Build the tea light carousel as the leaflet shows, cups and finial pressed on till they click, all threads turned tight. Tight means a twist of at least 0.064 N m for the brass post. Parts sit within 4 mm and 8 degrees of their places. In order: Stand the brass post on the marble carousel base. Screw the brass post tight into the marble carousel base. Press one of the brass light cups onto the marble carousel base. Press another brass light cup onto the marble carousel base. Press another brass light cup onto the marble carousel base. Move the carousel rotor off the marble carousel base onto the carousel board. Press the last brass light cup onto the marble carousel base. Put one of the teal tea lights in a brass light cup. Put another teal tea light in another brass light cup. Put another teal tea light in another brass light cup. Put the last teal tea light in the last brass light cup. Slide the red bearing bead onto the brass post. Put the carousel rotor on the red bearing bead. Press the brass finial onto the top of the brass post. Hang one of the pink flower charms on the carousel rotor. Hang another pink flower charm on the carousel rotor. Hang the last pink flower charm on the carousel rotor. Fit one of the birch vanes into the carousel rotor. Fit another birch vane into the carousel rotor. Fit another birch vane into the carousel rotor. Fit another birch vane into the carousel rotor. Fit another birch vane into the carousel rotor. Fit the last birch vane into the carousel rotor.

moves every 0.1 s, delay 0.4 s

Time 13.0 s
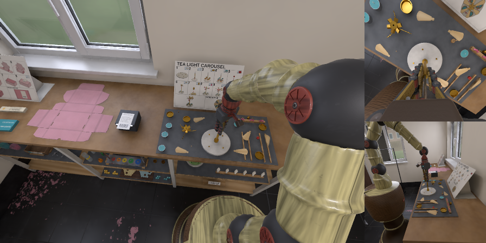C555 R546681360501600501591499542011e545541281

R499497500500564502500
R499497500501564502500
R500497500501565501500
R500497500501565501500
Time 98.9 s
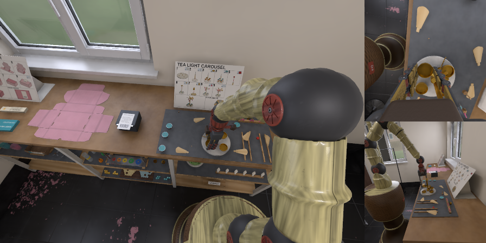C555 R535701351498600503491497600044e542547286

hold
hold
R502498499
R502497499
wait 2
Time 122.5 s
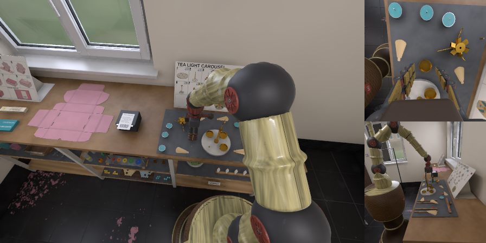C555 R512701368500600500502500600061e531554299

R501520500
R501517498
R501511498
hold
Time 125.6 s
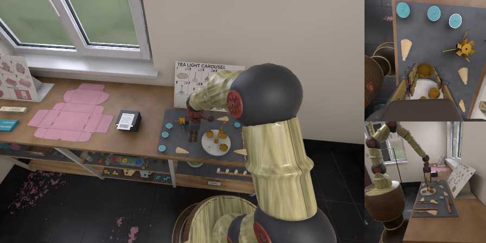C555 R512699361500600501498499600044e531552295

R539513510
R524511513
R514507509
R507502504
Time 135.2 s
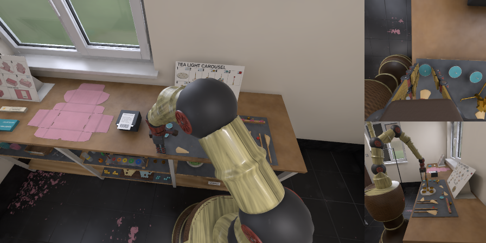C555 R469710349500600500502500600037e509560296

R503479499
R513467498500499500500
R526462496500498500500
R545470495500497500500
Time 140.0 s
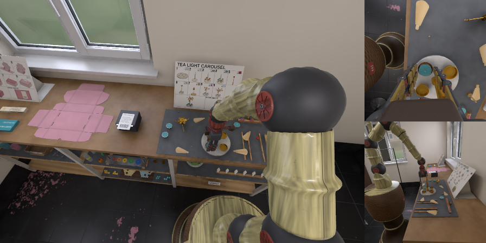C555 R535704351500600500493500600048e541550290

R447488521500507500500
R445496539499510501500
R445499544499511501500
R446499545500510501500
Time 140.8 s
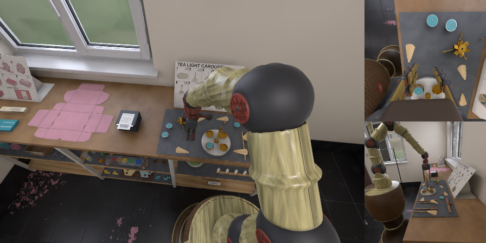C555 R506693363501600500508500600048e531549290

R467513527501507501500
R478512518501505501500
R487508511501503501500
R494503505
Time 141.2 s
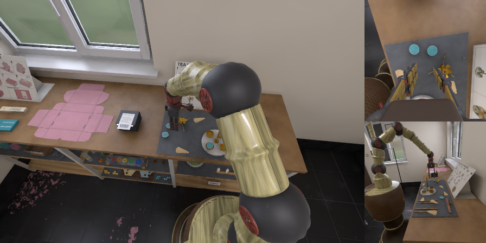C555 R486695380501600499522500598048e520558304

hold
hold
hold
hold
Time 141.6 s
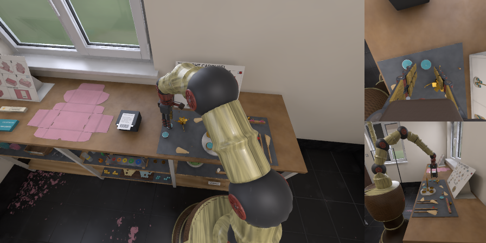C555 R478700386501600500528500596052e514565311

hold
R501506500
R501513500
R501520500
R501520500
R502517499
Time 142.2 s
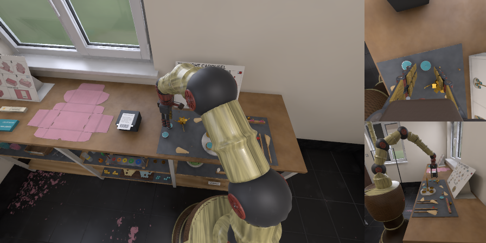C555 R477700387500600500528500596052e513566311

R502511499500500501460
R501504499500500501460
R501500499500500500460
hold
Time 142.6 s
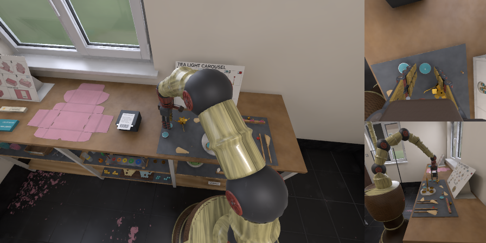C555 R477707387500600500528500596052e512569314

hold
R501498498500500500460
R501498498500500500460
hold
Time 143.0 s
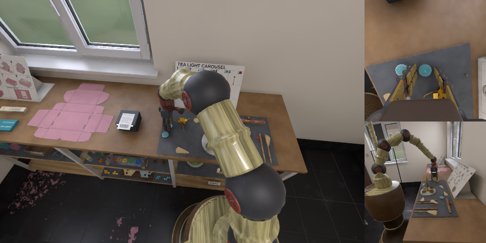C555 R477711387500600500528500596052e512571316

hold
hold
R501497499
R501490499
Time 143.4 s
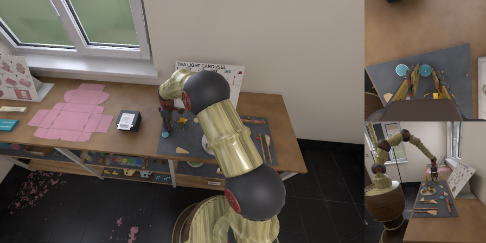C555 R477711387500600500528500596037e512571316

R502479499
R509464498
R520455496
R539459493
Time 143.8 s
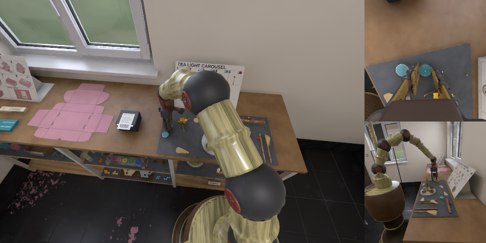C555 R477711387500600500528500596036e512571316

R556470491
R566483490
R568491490
R568501489500500499500
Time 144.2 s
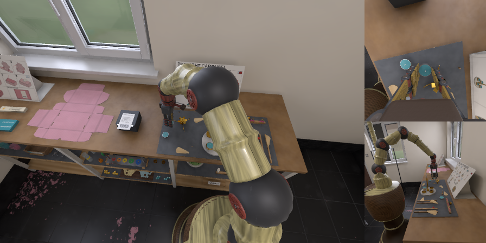C555 R481699386500600500528500596036e516564310

R566508488
R563514485
R557518482
R545518479
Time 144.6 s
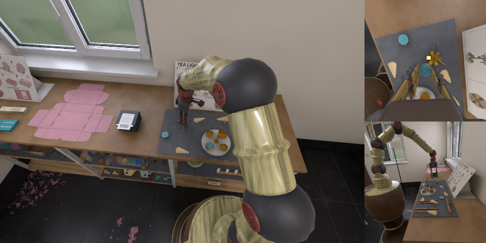C555 R504691383499600500528500596036e528556304

R531516477
R519511481
R511507487
R505502494
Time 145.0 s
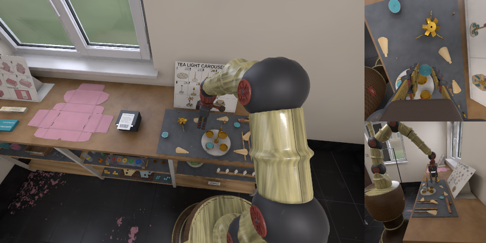C555 R528696378499600500528500596036e538554302

hold
hold
hold
hold
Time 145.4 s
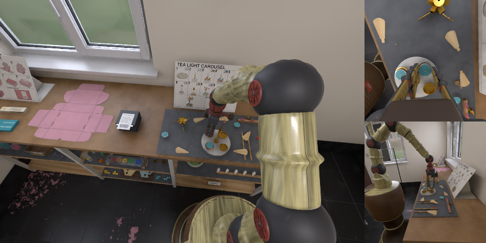C555 R537701371499600500528500596036e542554300

R502499499
R502501500
R501503500
R501504500
R501503499
R501503499
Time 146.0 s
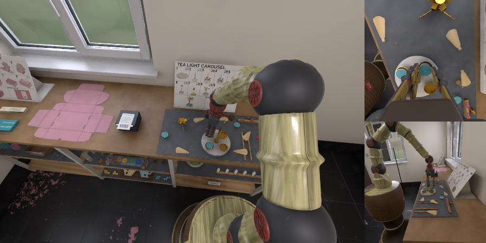C555 R537701370500600500528500596036e542554300

R501504499
R501504499
R501503499
R501498499
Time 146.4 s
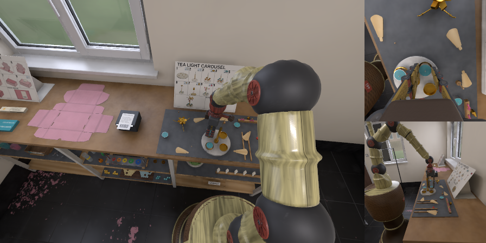C555 R538703371500600500528500596036e542555301

hold
hold
hold
hold
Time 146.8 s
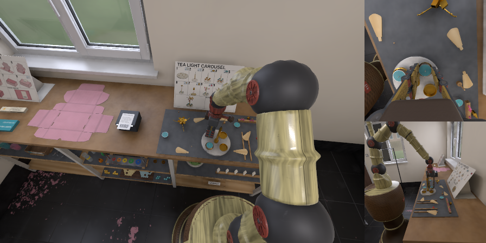C555 R538705371500600500528500596036e542556303

hold
R501499499500500500512
hold
hold
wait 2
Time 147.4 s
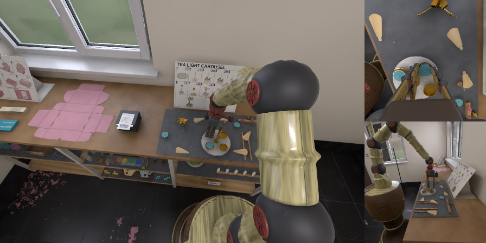C555 R538705371500600500528500596036e542555302

hold
R500498499
hold
R500496499
R501488500
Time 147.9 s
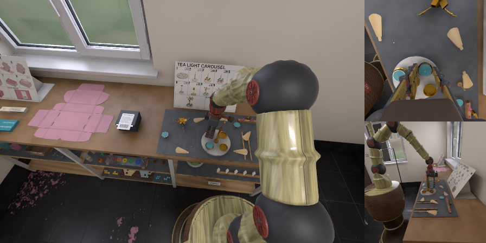C555 R538705371500600500528500596046e542556302

R500479505500499500500
R497472518500497500500
R502474528500494500504
R526487528500489500500
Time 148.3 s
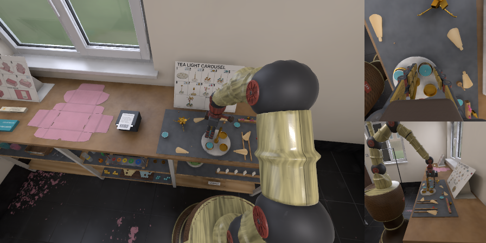C555 R537704371500600500528500596048e542555302

R552500521500484500500
R567507514500481500500
R569507513501481500500
R565507512501482500500
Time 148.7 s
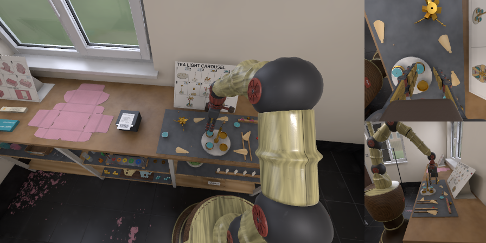C555 R538695379500600500522500598048e542553301

R559507511501483499500
R550506509501486499500
R539504506501489499500
R526502504501493499500
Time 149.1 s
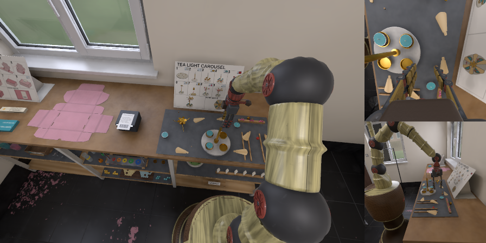C555 R562698385499600500497500600052e551557307

R515501501500496499500
R506499501500498499500
hold
hold
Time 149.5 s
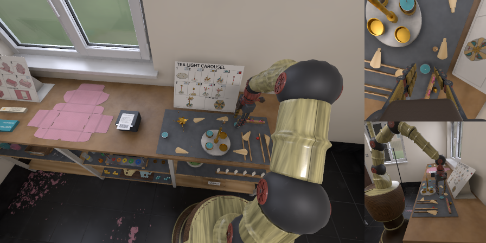C555 R581700389499600500479500598052e561562311

hold
hold
hold
hold
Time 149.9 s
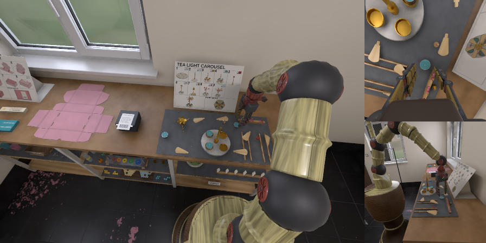C555 R583701390499600500476500597052e563563312

hold
R499499499
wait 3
R499505499
R498512498
R497519498
R498519499
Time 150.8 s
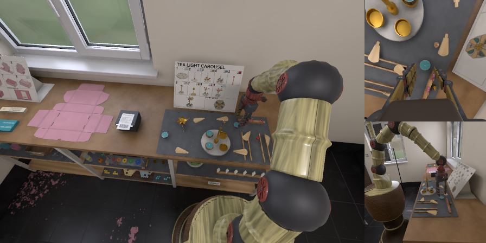C555 R583701390499600500476500597052e563563312

R499516499
R500510499
R500504499
hold
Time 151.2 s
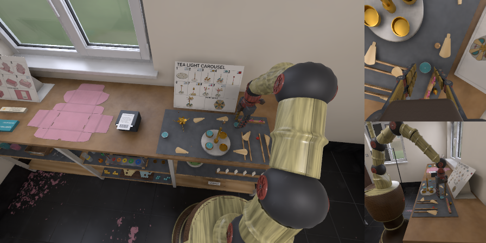C555 R582707389499600500476500597052e563565314

hold
R500498499501500499460
R500498499500500499460
R500498499500500500460
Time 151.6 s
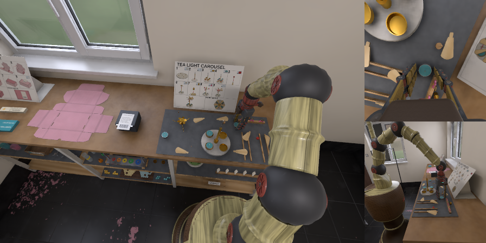C555 R582711389499600500476500597052e563568316

R500499499
R500499499500500500460
R500498499500500500460
R499498499500500500490
R500498499500500500490
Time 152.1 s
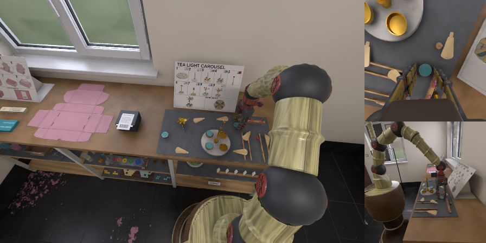C555 R582711389500600500476500597049e563568316

R500497499500500500490
R500491499500501500500
R499482498501502500500
R495469495501505500500
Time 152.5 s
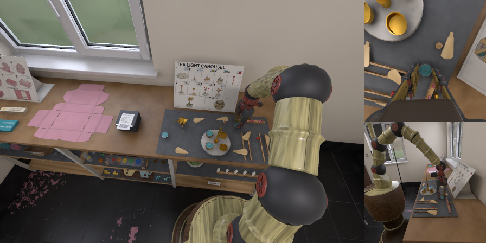C555 R582711389500600500476500597037e563568316

R488462489500507500500
R474468479499508500500
R461482468499508500500
R455496463499507500500
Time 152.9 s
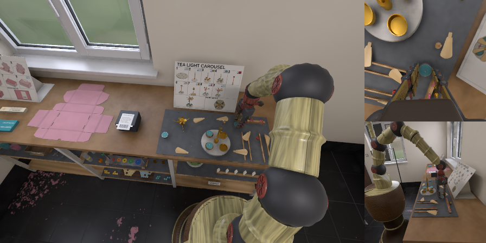C555 R582708389500600500477500597036e563566315

R458503466500505501500
R467509472499503501500
R476511479
R484509486
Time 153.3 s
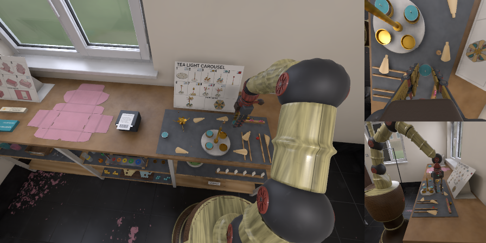C555 R573697382500600500488500599036e557557305

R490505491
R496501495
hold
hold
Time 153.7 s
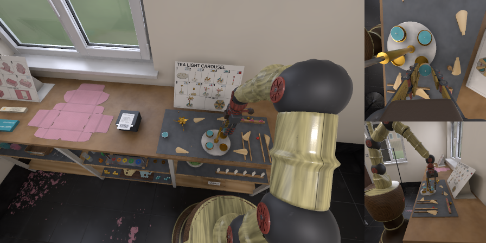C555 R560699371501600500493500600036e551553300

hold
hold
hold
hold
